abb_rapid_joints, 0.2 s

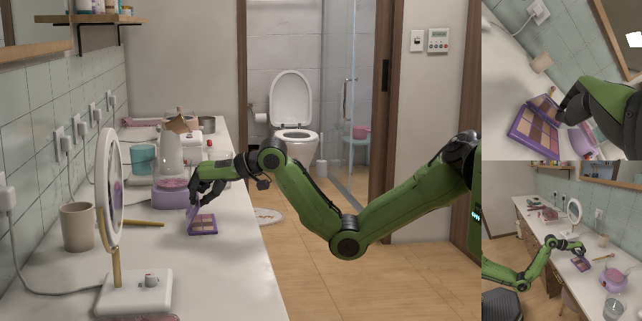R joints 44 17 101 -81 -6, 681 -313 67, 42 -33 -85, 90 -1 44, 0, tips 15 40 124, 17 55 125, 6 44 72, -10 40 63. Torso joints 463. Camera 675 952 482, -8 -97 -24, -100 8 -2
MoveAbsJ [44.4,16.8,101.1,-81.3,-5.8], vmax, fine, tool0;
g_MoveTo 0.0;
Set_thumb [15.1,39.6,124.2];
Set_index [16.5,55.1,125.3];
Set_middle [6.4,43.7,71.6];
Set_ring [-9.9,40.2,63.3];
Set_torso [462.6];

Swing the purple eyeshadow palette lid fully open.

MoveAbsJ [51.7,15.3,92.8,-88.7,-9.8], vmax, fine, tool0;
g_MoveTo 0.5;
Set_thumb [16.6,51.4,120.0];
Set_index [18.6,43.0,121.4];
Set_middle [6.4,43.7,68.5];
Set_ring [-9.9,40.3,61.3];
